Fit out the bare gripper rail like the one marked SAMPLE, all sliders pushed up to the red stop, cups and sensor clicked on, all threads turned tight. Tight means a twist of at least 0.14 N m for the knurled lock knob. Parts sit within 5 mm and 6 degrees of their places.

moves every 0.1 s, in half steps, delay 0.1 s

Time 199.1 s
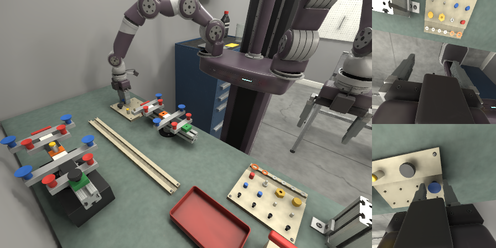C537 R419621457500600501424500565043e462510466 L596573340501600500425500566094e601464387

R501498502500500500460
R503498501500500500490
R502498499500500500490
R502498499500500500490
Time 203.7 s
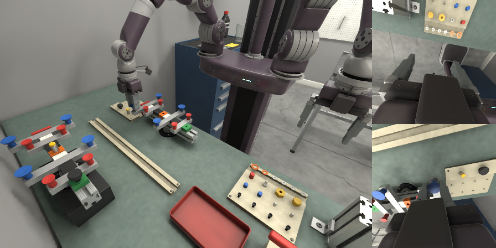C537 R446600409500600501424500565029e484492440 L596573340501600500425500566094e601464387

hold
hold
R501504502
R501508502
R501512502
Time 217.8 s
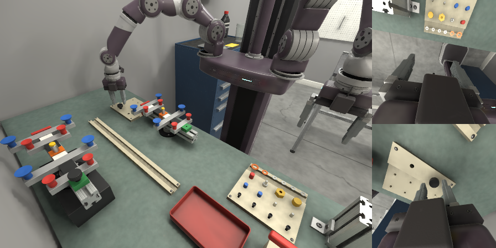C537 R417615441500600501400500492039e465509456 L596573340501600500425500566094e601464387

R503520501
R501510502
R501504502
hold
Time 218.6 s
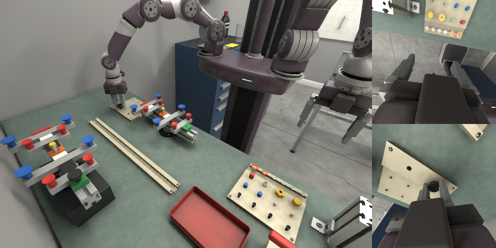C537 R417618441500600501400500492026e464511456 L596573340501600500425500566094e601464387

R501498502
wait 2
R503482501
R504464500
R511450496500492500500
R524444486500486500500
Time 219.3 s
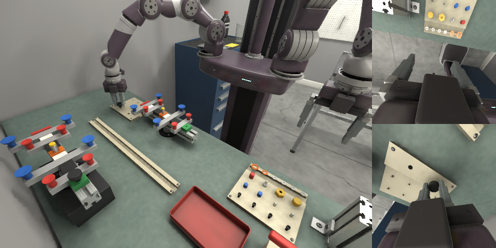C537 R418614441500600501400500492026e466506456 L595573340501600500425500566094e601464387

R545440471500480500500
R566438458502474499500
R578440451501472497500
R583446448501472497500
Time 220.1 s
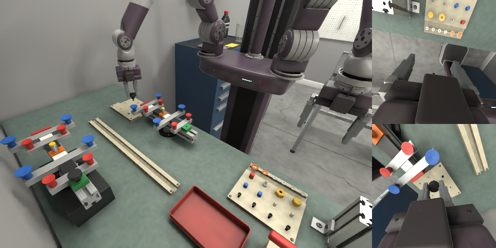C537 R444593423499600501409499459026e485485449 L596573340501600500425500566094e601464387

R592478440499472498500
R595482441499472498500
R595486441499472498500
R595490441499474498500
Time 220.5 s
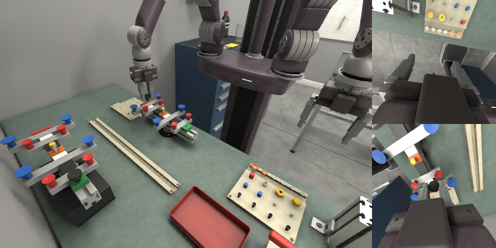C537 R465588408499600501421500439026e499479441 L596573340501600500425500566094e601464387

R597496440499472498500
R596500438499472498500
R594506439499472498500
R591510441499472498500
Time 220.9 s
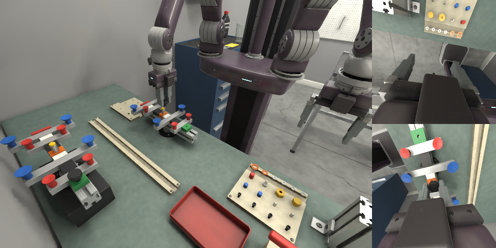C537 R485587395499600501434500424026e510479435 L596573340501600500425500566094e601464387

R581516449499472498500
R569518459499474498500
R548516471499476498500
R529512483499482498500
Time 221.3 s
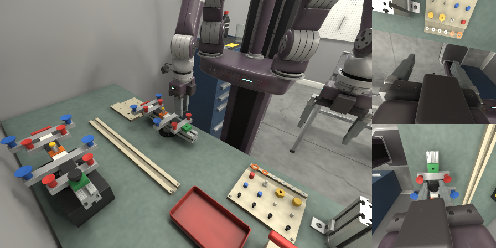C537 R501590384499600501450500413026e517482428 L596573340501600500425500566094e601464387

R514506492499490498500
hold
hold
hold
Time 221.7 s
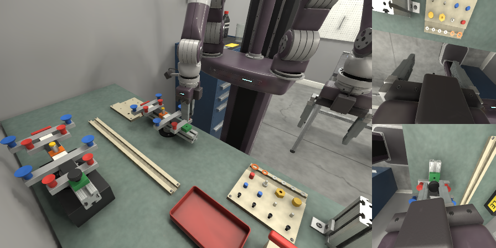C537 R503592382499600501456500410026e517483427 L596573340501600500425500566094e601464387

hold
hold
R498498504
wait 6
R498508504
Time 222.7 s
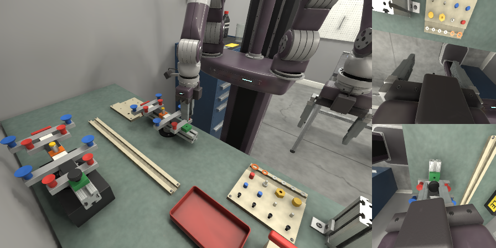C537 R503592383499600501456500410026e517483427 L596573340501600500425500566094e601464387

R495516503
R495524503
R497526502
R498524501
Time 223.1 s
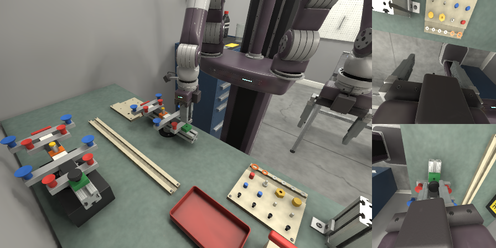C537 R502597383500600501456501410026e516486425 L596573340501600500425500566094e601464387

R501514502
R501506502
hold
hold
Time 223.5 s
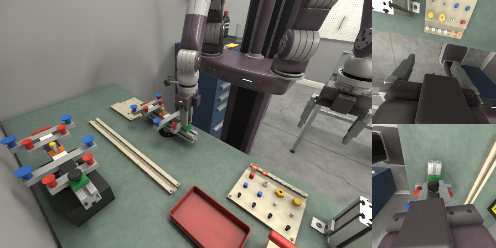C537 R502599383499600501456500410026e516487424 L596573340501600500425500566094e601464387

hold
R500502504
R500506504500506500500
R499506503500542500500
R499502503498582501500
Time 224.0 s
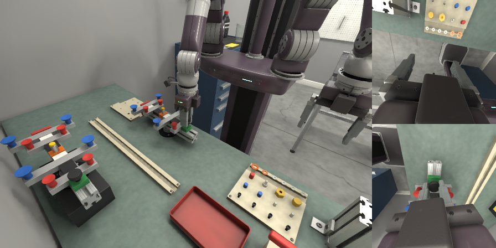C537 R502600383500600501446500416026e516488424 L596573340501600500425500566094e601464387

R499502503498604501500
R499502503500606500500
R499502503500608500500
R498502501500608500500
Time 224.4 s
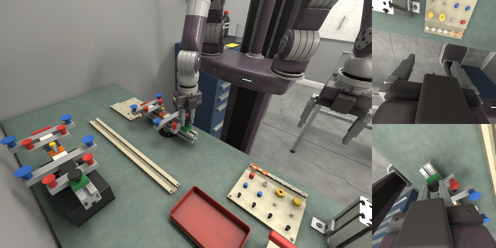C537 R503600383500600500403500477026e516487424 L596573340501600500425500566094e601465387

R498502501500608500500
R498502501500608500500
R497502502499610503500
R497502502499608503500
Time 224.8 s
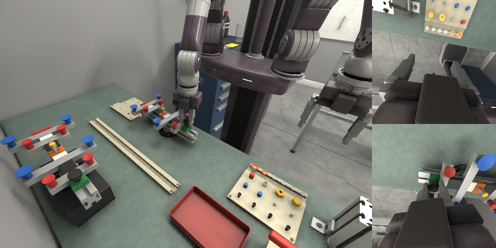C537 R503600383500600500415500553026e516488424 L596573340501600500425500566094e601465387

R498502501498608501500
R497502502500606500500
R497502502500608500500
R497502502501608502500
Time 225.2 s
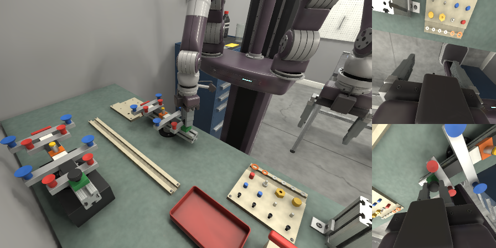C537 R503600383500600500477500597026e516488424 L596573340501600500425500566094e601464387

R497502502501608502500
R495502503501608502500
R495502503501608502500
R496502505499608503500
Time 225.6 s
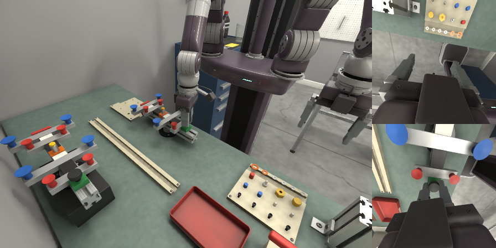C537 R503600382500600500553500585026e516488424 L596573340501600500425500566094e601464387

R496502505499606503500
R496502505501608502500
R496502505500608500500
R497502507500600500500
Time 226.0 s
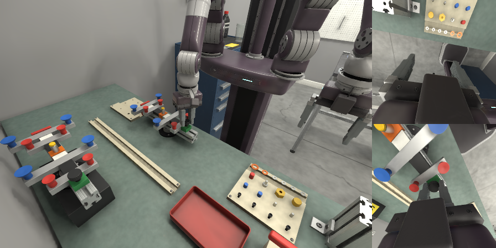C537 R503600382500600500597500522026e516488424 L596573340501600500425500566094e600464387

R499502505501564502500
R499502505503526501500
hold
hold
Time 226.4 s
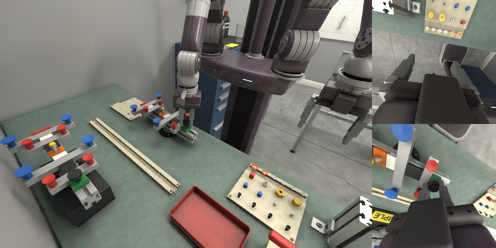C537 R502600382500600500600500494026e516488424 L596573340501600500425500566094e601464387

R499498503500500500500
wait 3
R499498503500500500512
hold
R499498503500498500500
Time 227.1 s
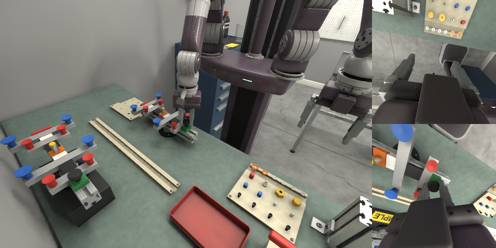C537 R502600382500600500600500494038e516488424 L596573340501600500425500566094e601464387

R500500504500464500500
R500502507500418500500
R500502507500394500500
R500500504500388500500
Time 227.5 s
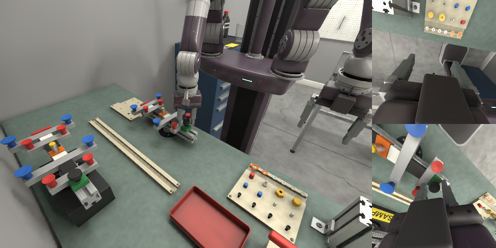C537 R502600383500600501595500532038e516488424 L596573340501600500425500566094e601464387

R499498503500386500500
R499498503500388500500
R499498503499388498500
R501498502499386498500
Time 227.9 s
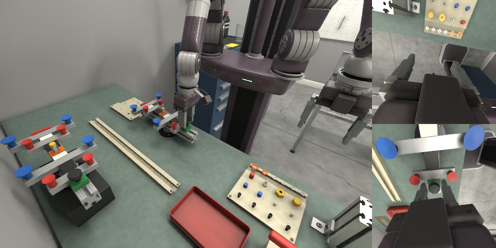C537 R502600383499600501540500592038e516488424 L596573340501600500425500566094e601464387

R501498502500388500500
R499500503500388500500
R499500503500386500500
R499498503500386500500
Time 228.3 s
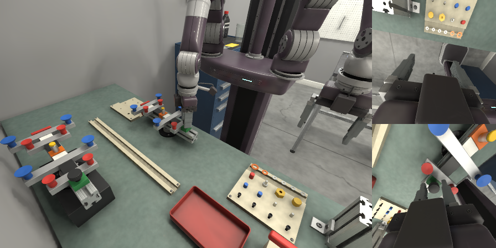C537 R502600383499600500459499591038e516488424 L596573340501600500425500566094e601464387

R501498502500390500500
R501498502500388500500
R499498503500386500500
R499498503500386500500
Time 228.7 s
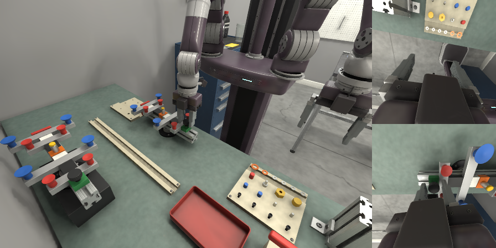C537 R503600383499600500405499531038e516488424 L596573340501600500425500566094e601464387

R499498503500388500500
R499500503500390500500
R499498503500388500500
R499498503500386500500
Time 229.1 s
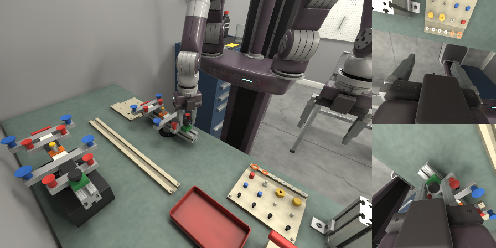C537 R502600383499600500413500451038e516488424 L596573340501600500425500566094e601464387

R501498502500386500500
R501500502500388500500
R499498503500388500500
R499498503500388500500
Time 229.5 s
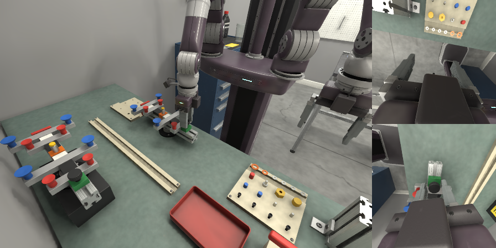C537 R503600383500600500478500402038e516488424 L596573340501600500425500566094e601464387

R499498503500388500500
R499498503500388500500
R499498503500388500500
R499498503500392500500
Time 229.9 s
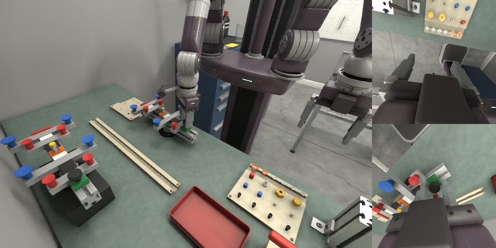C537 R502600383499600501557501418038e516488424 L596573340501600500425500566094e601464387

R501500502500424500500
R501500502499468498500
R499498503
hold
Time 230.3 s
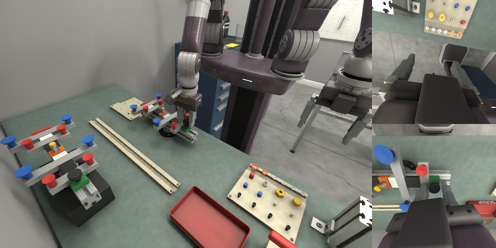C537 R502600383500600500587500451038e516488424 L596573340501600500425500566094e601464387

R499498503500502500462
hold
hold
hold
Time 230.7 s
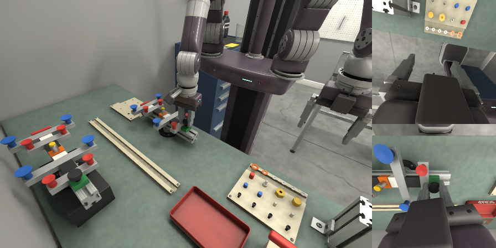C537 R502600383500600500587500450026e516488424 L596573340501600500425500566094e601464387

R499500503500502500500
R499500503500534500500
R499500503500576500500
R499500503500600500500
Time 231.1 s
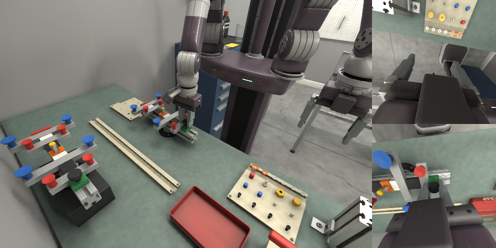C537 R502600383500600500570500429026e516488424 L596573340501600500425500566094e601464387

R499500503501604502500
R499500503501606502500
R499500503498606501500
R499500503498606501500
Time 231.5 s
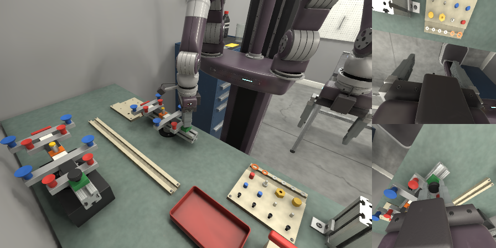C537 R503600383500600501501501400026e516488423 L596573340501600500425500566094e601464387

R499500503498606501500
R498500504500604500500
R498500504500606500500
R498500504501606502500
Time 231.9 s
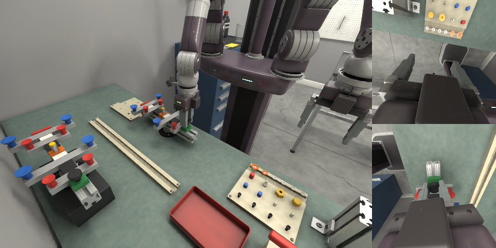C537 R503600383500600500430500429026e515488424 L596573340501600500425500566094e601465387

R498500504501606502500
R498498504501606502500
R498498504499606503500
R498498504499606503500
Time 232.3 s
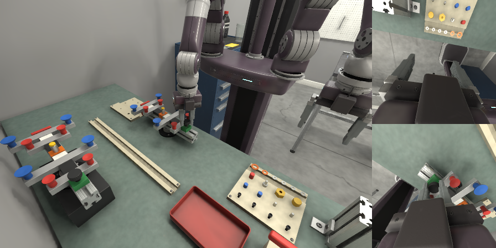C537 R503600383500600500400500499026e516488424 L596573340501600500425500566094e601464387

R498498504500606500500
R498498504500606500500
R498498504501606502500
R498498504501606502500
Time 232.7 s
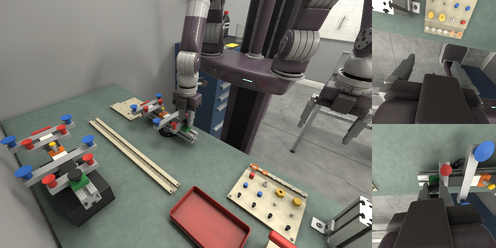C537 R503600383500600500428500570026e516488424 L596573340501600500425500566094e601464387

R498498504501604502500
R498498504501604502500
R498498504501604502500
R498498504500606500500
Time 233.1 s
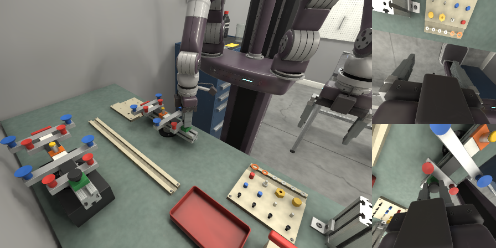C537 R503600383500600500497500600026e516488424 L596573340501600500425500566094e601464387

R498498504500606500500
R499498505501606502500
R499498505501606502500
R499498505500606500500
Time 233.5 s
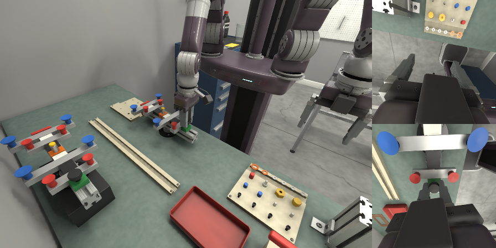C537 R503600383500600500568500573026e516488424 L596573340501600500425500566094e601464387

R498498504500606500500
R498498504501604502500
R498498504501602502500
R499498505500570500500
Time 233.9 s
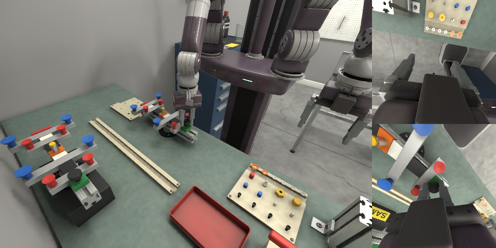C537 R502600383500600500600500505026e516488424 L596573340501600500425500566094e601464387

R499498505500530500500
hold
hold
R499498503500500500500
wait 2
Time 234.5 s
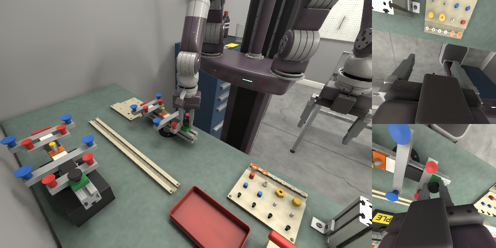C537 R502601383500600500600500491026e516488424 L596573340501600500425500566094e601464387

hold
R499498503500500500500
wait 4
R499498503500500500512
hold
hold
hold
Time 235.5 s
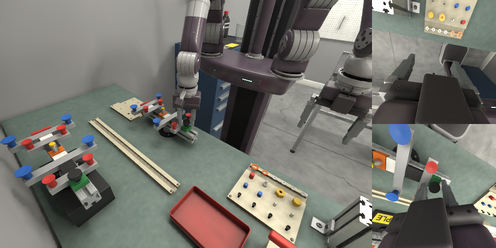C537 R502600383500600500600500491038e516488424 L596573340501600500425500566094e601464387

R499498503500478500500
R499498503500438500500
R499498503500408500500
R500498504500396500500
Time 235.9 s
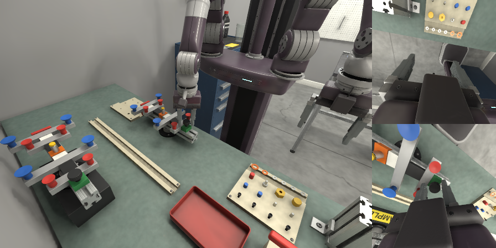C537 R502600383500600500598500520038e516488424 L596573340501600500425500566094e601464387

R500498504500394500500
R499500503500394500500
R499500503500394500500
R499498503500394500500
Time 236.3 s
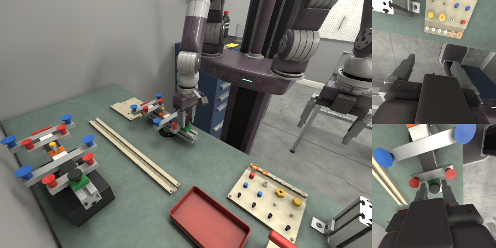C537 R502601383499600501555500583038e516488424 L596573340501600500425500566094e601464387

R499498503499394498500
R501498502499394498500
R499498503500396500500
R499498503500394500500
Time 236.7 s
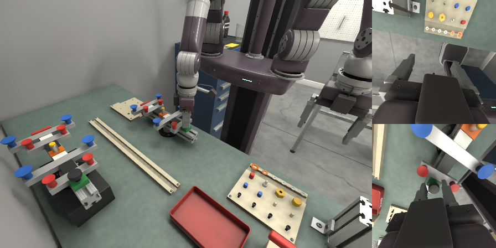C537 R502600383500600500481500598038e516488424 L596573340501600500425500566094e601464387

R499498503500394500500
R501498502500396500500
R501498502500394500500
R499500503500394500500
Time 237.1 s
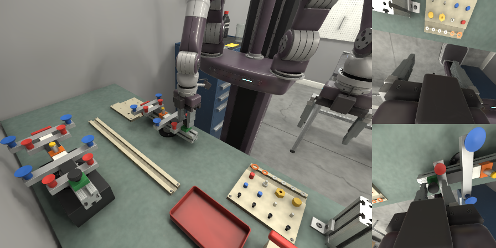C537 R502600383499600500418500557038e516488424 L596573340501600500425500566094e601464387

R499500503500394500500
R499498503500396500500
R499498503500394500500
R499498503500394500500
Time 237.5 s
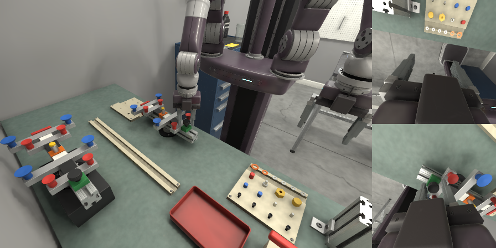C537 R502600383500600500402500482038e516488424 L596573340501600500425500566094e601464387

R501498502500394500500
R501498502500394500500
R499498503500394500500
R499498503500394500500
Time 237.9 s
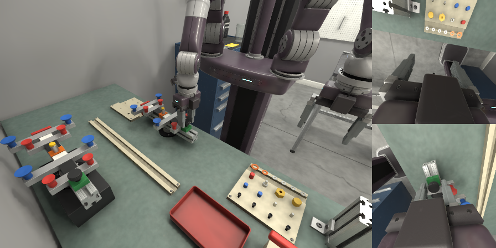C537 R502600383500600500443500418038e516488424 L596573340501600500425500566094e601464387

R499498503500394500500
R499498503500396500500
R499498503500396500500
R501500502500394500500
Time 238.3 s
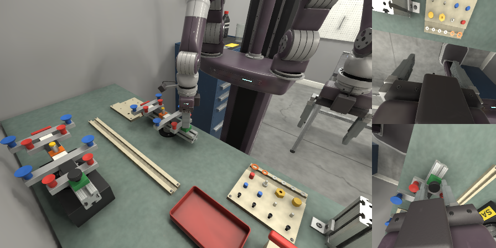C537 R502600383499600501517501401038e516488424 L596573340501600500425500566094e601464387

R501500502499394498500
R499498503499394498500
R499498503500414500500
R500498504500456500500
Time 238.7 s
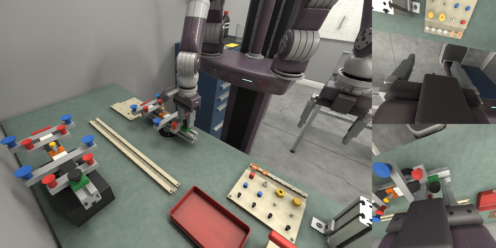C537 R502600383500600501581501441038e516488424 L596573340501600500425500566094e601464387

hold
R499498503
hold
R499498503500500500462
hold
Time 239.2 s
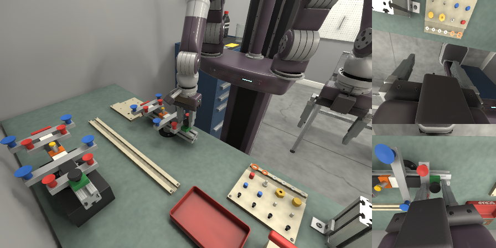C537 R502600383500600501587501451038e516488424 L596573340501600500425500566094e601464387

hold
hold
R499498503500520500500
R499498503500560500500
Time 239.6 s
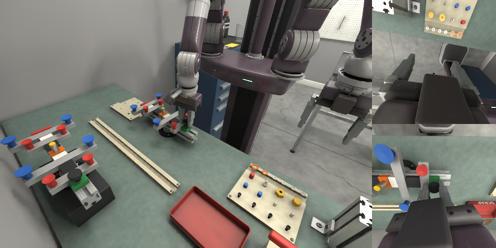C537 R502600383500600501586501450026e516488424 L596573340501600500425500566094e601464387

R499498503498592501500
R499500503498606501500
R498500504498606501500
R498500504500606500500
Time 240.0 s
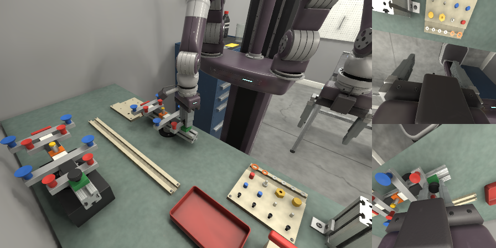C537 R503600383500600500537500407026e516488424 L596573340501600500425500566094e601464387

R498500504501604502500
R498500504501604502500
R498500504499604503500
R498500504498606501500
